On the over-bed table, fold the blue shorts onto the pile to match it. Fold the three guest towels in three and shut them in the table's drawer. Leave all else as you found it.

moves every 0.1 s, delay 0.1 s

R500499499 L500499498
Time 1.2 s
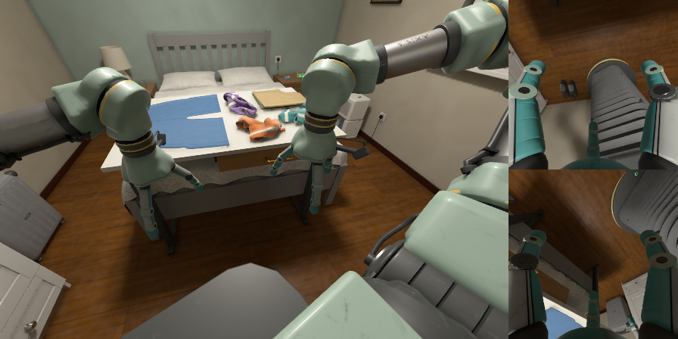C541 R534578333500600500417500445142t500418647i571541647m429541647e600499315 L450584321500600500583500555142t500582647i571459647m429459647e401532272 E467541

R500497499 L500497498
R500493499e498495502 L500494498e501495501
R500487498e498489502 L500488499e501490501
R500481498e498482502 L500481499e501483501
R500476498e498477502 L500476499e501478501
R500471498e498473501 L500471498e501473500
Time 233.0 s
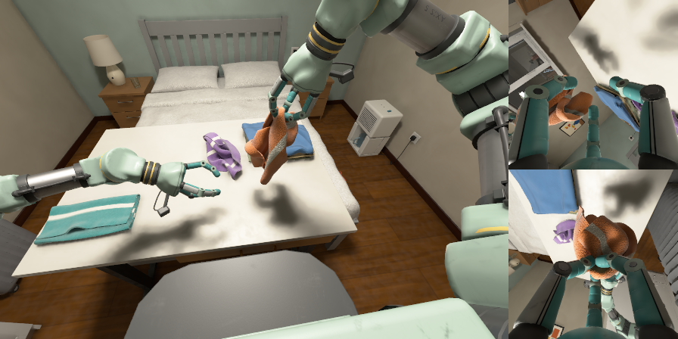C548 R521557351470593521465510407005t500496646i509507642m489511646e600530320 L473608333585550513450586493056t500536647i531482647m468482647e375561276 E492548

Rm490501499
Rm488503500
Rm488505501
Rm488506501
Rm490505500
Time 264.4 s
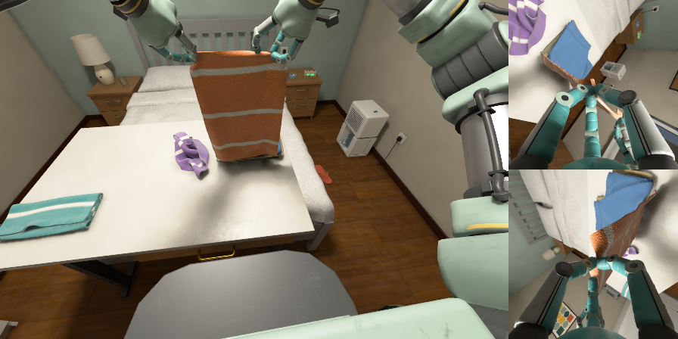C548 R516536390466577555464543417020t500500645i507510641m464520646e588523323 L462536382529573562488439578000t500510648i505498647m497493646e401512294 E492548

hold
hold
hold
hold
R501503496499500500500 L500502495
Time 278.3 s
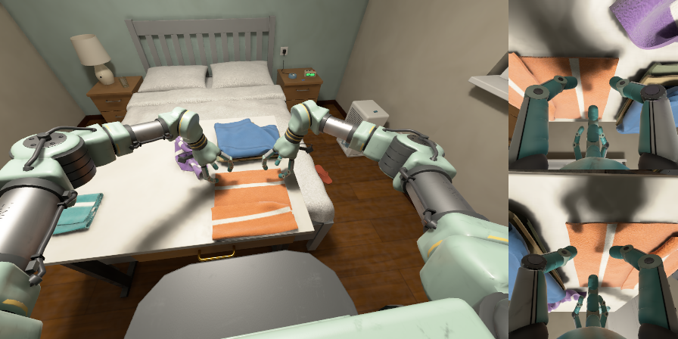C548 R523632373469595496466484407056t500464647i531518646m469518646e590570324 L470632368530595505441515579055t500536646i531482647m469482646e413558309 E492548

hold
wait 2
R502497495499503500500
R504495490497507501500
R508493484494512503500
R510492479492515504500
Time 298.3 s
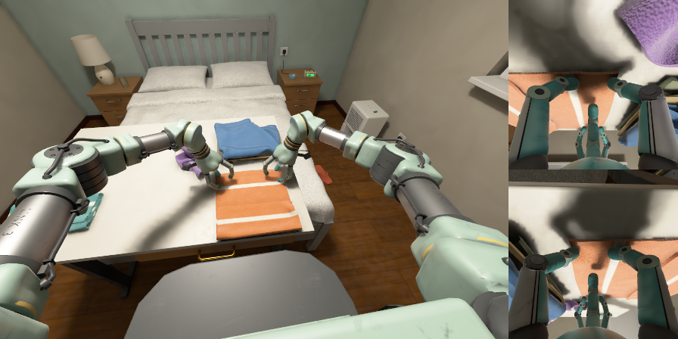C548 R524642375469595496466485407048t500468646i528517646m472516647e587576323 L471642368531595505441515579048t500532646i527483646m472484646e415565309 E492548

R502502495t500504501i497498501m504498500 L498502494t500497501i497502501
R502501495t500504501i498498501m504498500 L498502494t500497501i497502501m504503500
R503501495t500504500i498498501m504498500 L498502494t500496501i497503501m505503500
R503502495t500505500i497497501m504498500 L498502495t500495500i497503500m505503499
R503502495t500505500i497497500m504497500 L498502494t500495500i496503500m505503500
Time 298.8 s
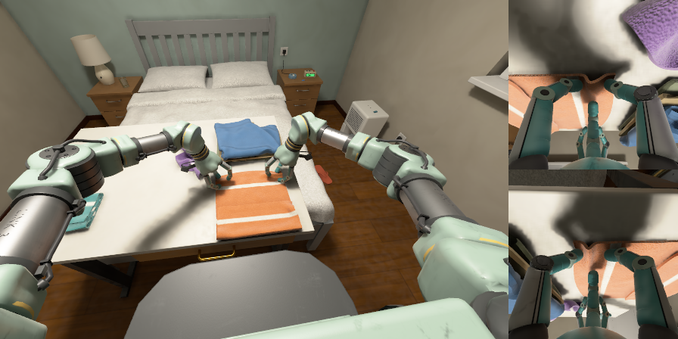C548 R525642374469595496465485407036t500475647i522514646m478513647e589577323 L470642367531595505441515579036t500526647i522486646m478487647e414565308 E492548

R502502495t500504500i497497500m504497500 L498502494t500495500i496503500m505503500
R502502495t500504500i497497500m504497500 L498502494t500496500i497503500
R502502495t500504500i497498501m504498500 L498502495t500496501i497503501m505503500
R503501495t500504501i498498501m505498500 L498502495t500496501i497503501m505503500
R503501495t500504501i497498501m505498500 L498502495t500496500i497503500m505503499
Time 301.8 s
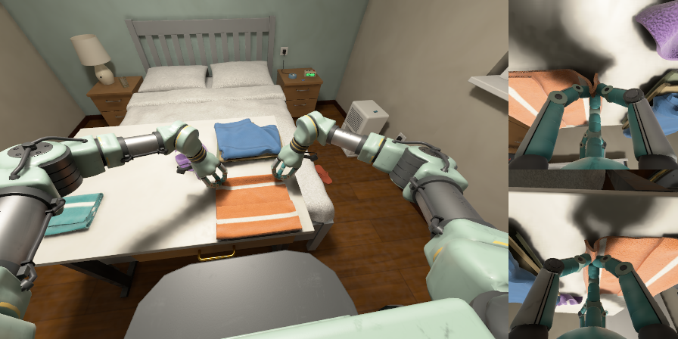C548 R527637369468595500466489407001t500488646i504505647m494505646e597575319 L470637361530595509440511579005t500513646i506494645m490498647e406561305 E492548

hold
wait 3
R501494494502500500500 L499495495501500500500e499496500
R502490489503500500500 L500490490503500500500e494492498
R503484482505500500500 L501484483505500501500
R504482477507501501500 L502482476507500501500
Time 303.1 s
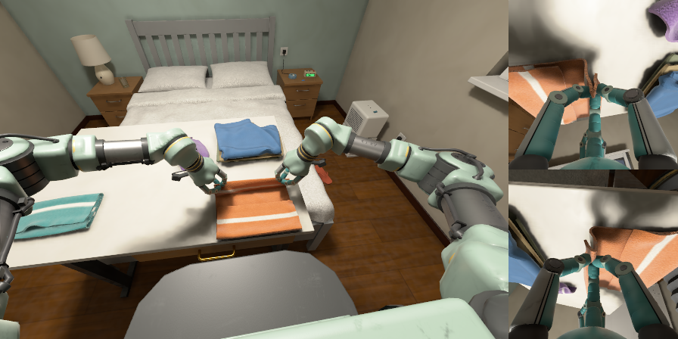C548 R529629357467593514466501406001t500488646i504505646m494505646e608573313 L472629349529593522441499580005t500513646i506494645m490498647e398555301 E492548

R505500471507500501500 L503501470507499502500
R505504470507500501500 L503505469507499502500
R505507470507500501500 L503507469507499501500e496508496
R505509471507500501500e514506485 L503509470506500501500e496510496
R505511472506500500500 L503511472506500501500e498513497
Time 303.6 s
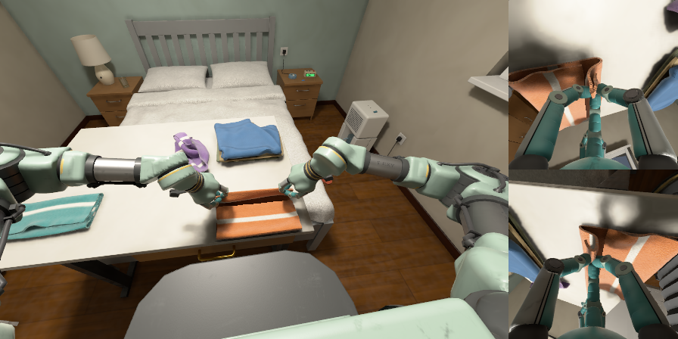C548 R531630345465591524466511407001t500488646i504504646m494505646e616575306 L474630337526591532440489579005t500513646i506494645m490498647e394556298 E492548

R505512473505500500500 L503513473505500501500e499517497
R504514475504500500500 L503515475505500500500e502516498
R504514479504501501500 L502514479e501514498
R503512484 L501512483503499500500i472519474e502512499
R502507490 L500507490e502510499
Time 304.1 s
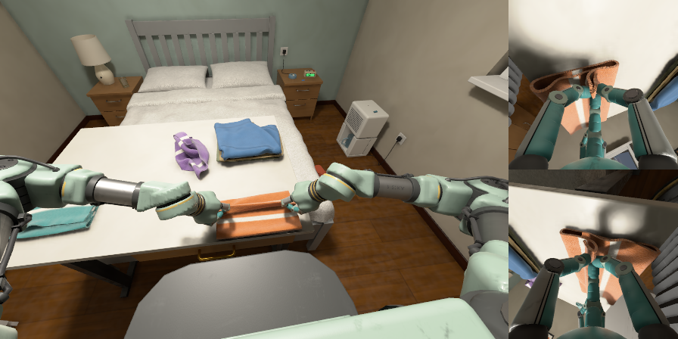C548 R533636335464588530465517408001t500488646i504504646m494504646e621578300 L475636328526588539441483579005t500513646i506494644m490498647e394562297 E492548

hold
hold
hold
R501499500498500499500i469480470m531481472 L499500499497500500500i472519475m536517469
R501499500496500499500t500517489i479486480m521487482 L499499499495500500500t500483489i481513484m526511479
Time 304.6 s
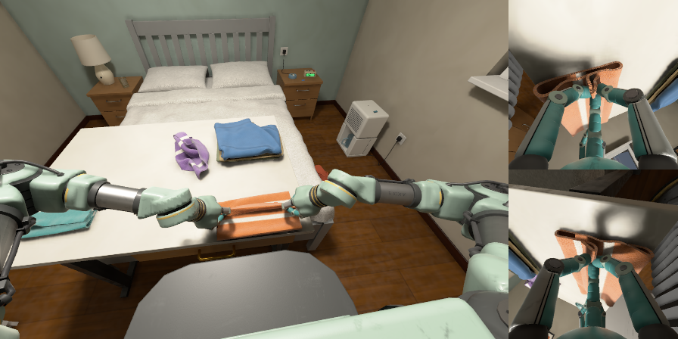C548 R533638334464588531465518408001t500488646i504504646m494504646e622580298 L476637326526588540440482578005t500513646i506494644m490498647e394564297 E492548

R501499501494500499500t500499497i502499495m500499496 L499499500494500500500t500501497i501502497m504499494
R500498501493500499500t500486501i518508500m484508501 L498499500493500500500t500513501i516493502m488489499
R501498501493500498500t500483502i522510501m481510502 L498499500493500499500t500515502i519492503m485488500
R500498500493500499500t500484502i520510502m481510502 L499498500493500499500t500514502i519492503m484488502
R499498500494500499500t500494500i509505501m491505501 L499498500493500499500t500506500i509496501m492495501
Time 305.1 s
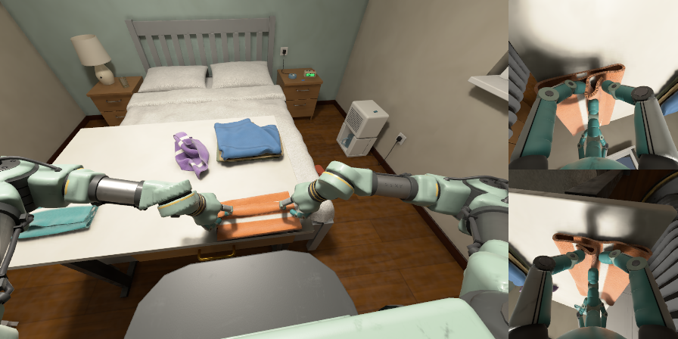C548 R533638334466591522465510407032t500474647i520511646m480512646e621578300 L475638326527591531440490580032t500526647i520488646m480489646e394562297 E492548

R499498500494500499500m498501500 L500498500493500499500t500501500i502499500m498499500
R499498501494500499500t500502500 L500499500493500499500
R500499501493500499500i499500500 L500499500494500499500t500496499i495503498m504503498
R499498501493500499500 L500499500494500499500t500492497i489506496m510506496
R500498501494500499500 L499498500494500499500t500490496i487507495m513507495
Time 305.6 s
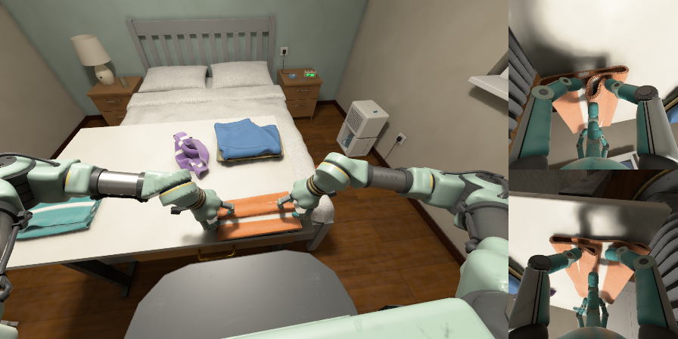C548 R533638334467593513465501406041t500472646i525514646m475514646e619577302 L475638327528594522440499580037t500527646i523487646m477487646e394561298 E492548

R499498500496499499500 Lt500494498i492504497m508504497
L499499500498500500500t500506502i507496503m493496503
L500499499i510494504
hold
hold
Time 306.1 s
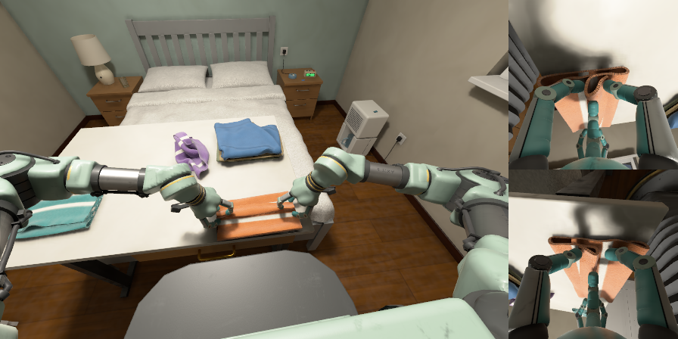C548 R533637335468594509466497406040t500472647i524514646m475514646e618577304 L475638327528594517440503580035t500527646i522487646m478488646e394560298 E492548

hold
R500499494497501500500 L500499495497500499500
R501498490494501499500 L501498490494500499500
R502498483489501499500 L502498484489500498500e502496502
R502498479486500498500 L503498479486500498500
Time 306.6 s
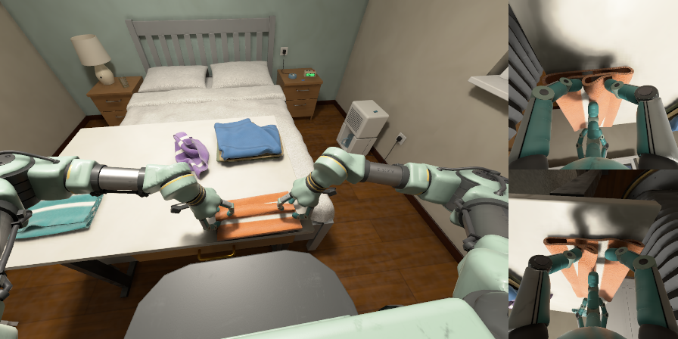C548 R534637333468595505465493406040t500472647i524514646m475514646e618577304 L476637325529595513440507580039t500528646i524486646m476486646e394560298 E492548

R502498474486500498500 L504498475486500498500
R503498472487500498500 L504498472487500498500
R503498472489500499500 L504497472489500498500
R503497474491500499500 L503497474491500498500
R502493481494500499500 L502493481494500499500
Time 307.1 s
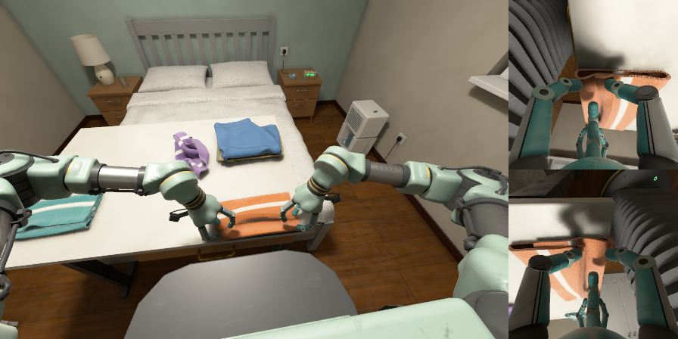C548 R535637321471595486465476410040t500472647i524514646m475514646e618576304 L478637314532595495441524577039t500528646i524486646m476486646e394560298 E492548

R501489488 L501489488
R500481495 L500481494
R500475497 L500475497
R500473498 L500474498
R500477498 L500477498
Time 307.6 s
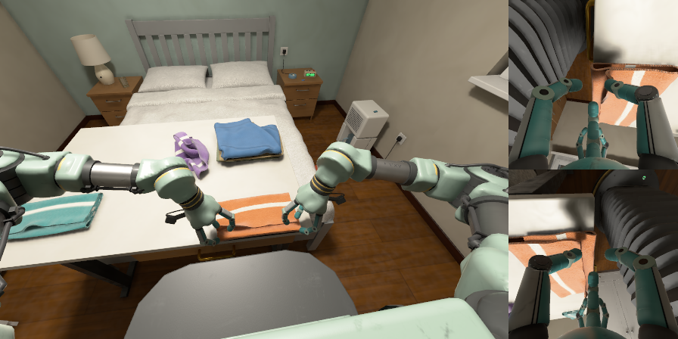C548 R536630317471594483465473410040t500472647i524514646m475514646e619574304 L478630310533594491441527576039t500528646i524486646m476486646e393558297 E492548

R499485498 L500485498
hold
hold
hold
R500499499
hold
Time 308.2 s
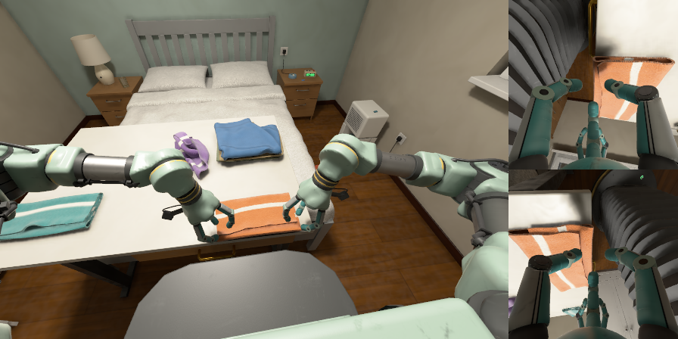C548 R536626317471594483465473411040t500472647i524514646m475514646e619571305 L478626310533594491441528576039t500528646i524486646m476486646e393554297 E492548

B500506500
B501517500
B501531499
B502543500
B502553500
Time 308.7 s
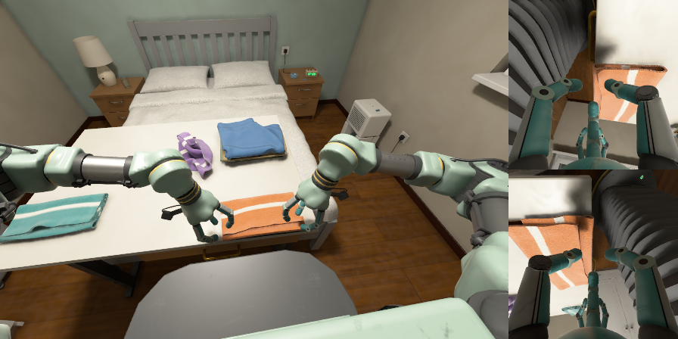C548 R534626317471594483465473411040t500472647i524514646m475514646e618571305 L477626309532594491441527576039t500528646i524486646m476486646e392554297 E492548

B503561500
B503566499
B503569500
B503568500
B503566500
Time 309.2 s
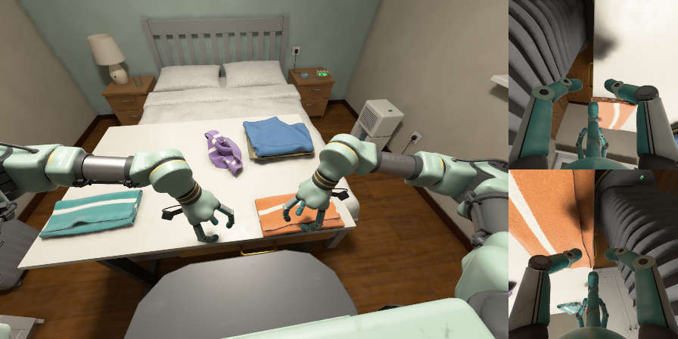C548 R536626317471594483465473411040t500472647i524514646m475514646e623571305 L478626310533594491441528576039t500528646i524486646m476486646e396554298 E492548

B503560500
B502553500
B502543500
B502531500
B501518500
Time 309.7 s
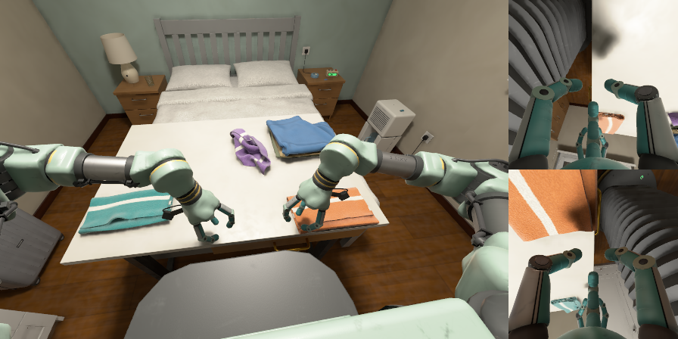C548 R537626317472594483464473410040t500472647i524514646m475514646e623571305 L479626310533594491441528576039t500528646i524486646m476486646e396554298 E492548

hold
hold
hold
hold
hold
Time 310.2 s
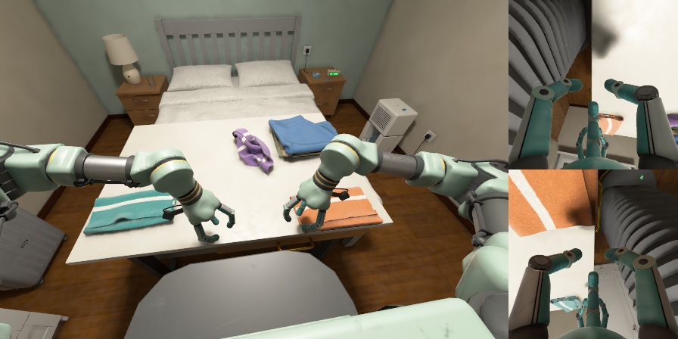C548 R536626317471594483465473411040t500472647i524514646m475514646e618571305 L478626310532594491441527576039t500528646i524486646m476486646e392554297 E492548

R497498499
hold
hold
hold
R499499503501503500500t500503500i498499500m502499500
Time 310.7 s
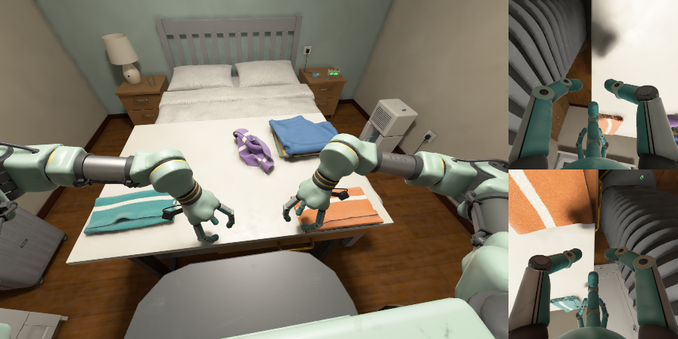C548 R536626317471594483465473410040t500472647i524514646m475514646e619571305 L478626310533594491441528576039t500528646i524486646m476486646e393554297 E492548

R496500509503506500500t500504499i496497499m504497499
R493501516505511500500t500513495i485491493m516491493
R491502522507515500500t500503499i497498499m503498499 L499499499
R490502525508517500500t500509497i489494496m511494496
R490502526508518500500t500494503i507504504m493504504
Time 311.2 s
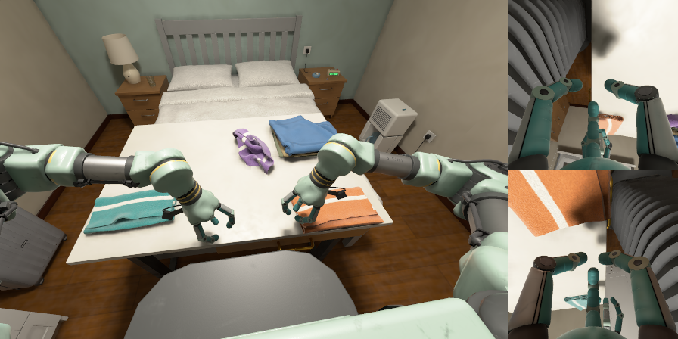C548 R534627323470595492453478415021t500481644i516509643m484509643e618572305 L478626310533594491441528576039t500528646i524486646m476486646e393554297 E492548

R490502526508518500500
R490503526508518500500
R490503526508518500500t500497501
R489503525508517500500
R490502526508518500500
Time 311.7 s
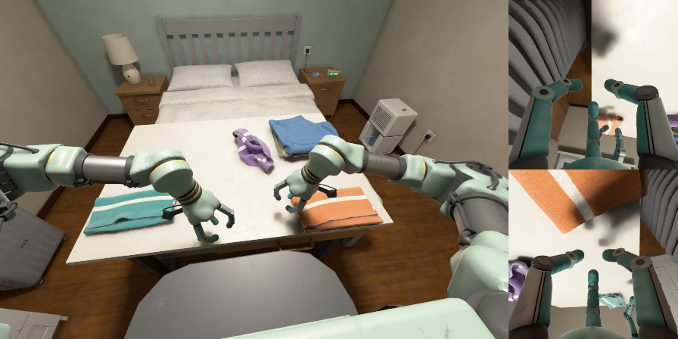C548 R529628336470595512431487429033t500475647i521513646m479512647e614576308 L478626310533594491441528576039t500528646i524486646m476486646e393554297 E492548

R489502525508517500500
R490502526508518500500
R489503526508517500500
R489503526508518500500
R489503525509518500500
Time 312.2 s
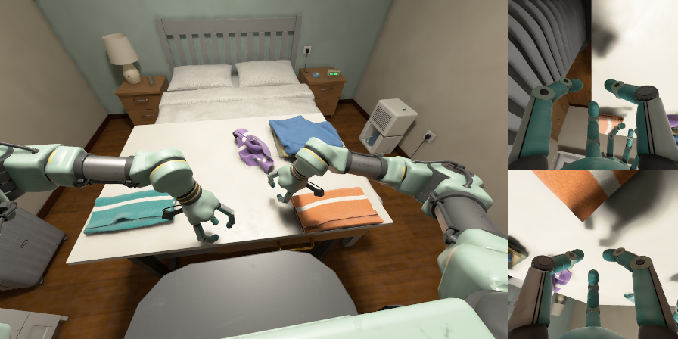C548 R525630348476592530415494448034t500475647i522513646m479512647e607579311 L478626310533594491441528576039t500528646i524486646m476486646e393554297 E492548

R489503525509518500500e478505512
R489503525508517500500e478488518
R489502526508517500500e477469525
R490502526508517500500e473457529
R492502522507515500500e474461525
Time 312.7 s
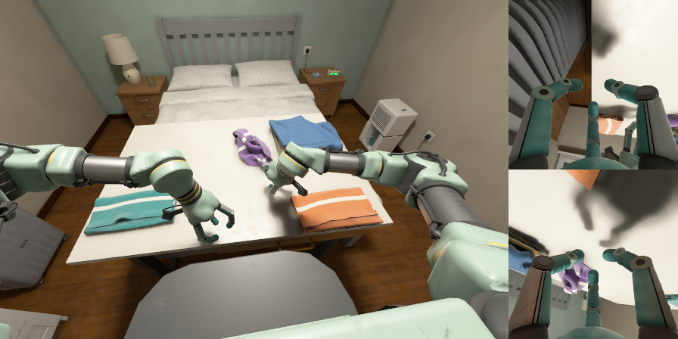C548 R520632360486588546404499472034t500475647i522513646m479512647e598578318 L478626310533594491441528576039t500528646i524486646m476486646e393554297 E492548

R494501517505512500500e479470518
R497499509e486484510
Re494493504
hold
hold
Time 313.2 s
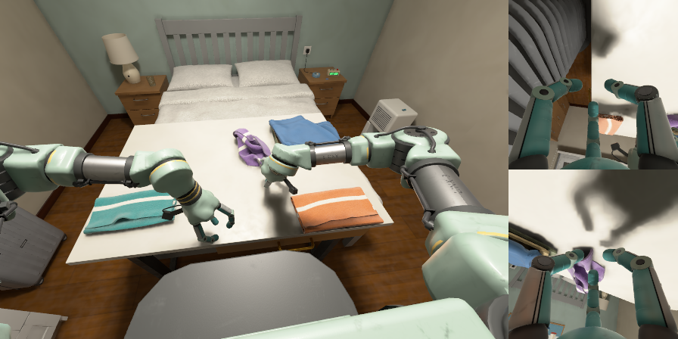C548 R519632367492585552401500485034t500475647i522513646m479512647e591565325 L478626309533594491441528576039t500528646i524486646m476486646e393554297 E492548

hold
R501501501500497500500
R503504504500492500500
R504507508500486500500
R504510511500482500500
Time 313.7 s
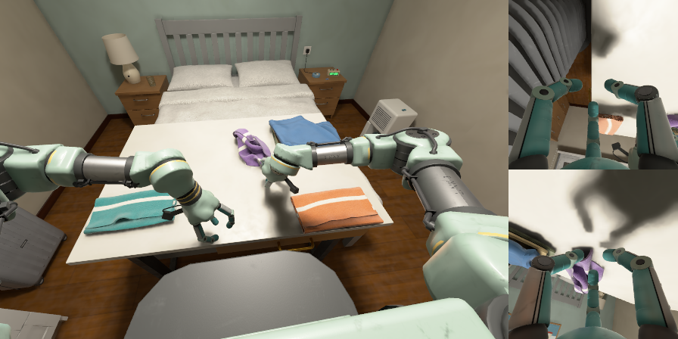C548 R519634368489585551402500480034t500475647i522513646m479512647e592566324 L478626310533594491441528576039t500528646i524486646m476486646e393554297 E492548

R501511513500480500500
R498511515499481500500
R494509518499487500500
R490509520e485504506
R489507518e483503507
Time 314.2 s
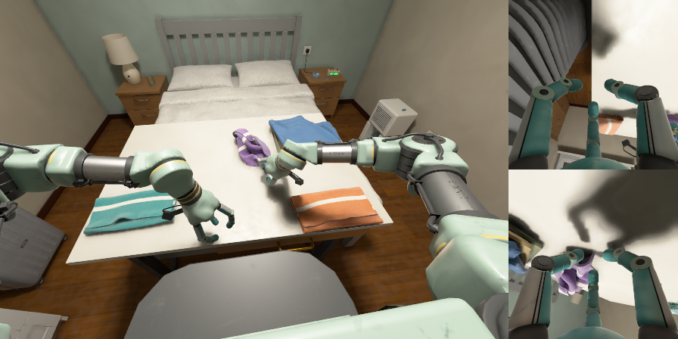C548 R518639374477586546410500456034t500475647i522513646m479512647e595568322 L478626310533594491441528576039t500528646i524486646m476486646e393554297 E492548

R491505515
R495501508
R498500503
hold
hold
R500499500t500504500i497498500m504498500
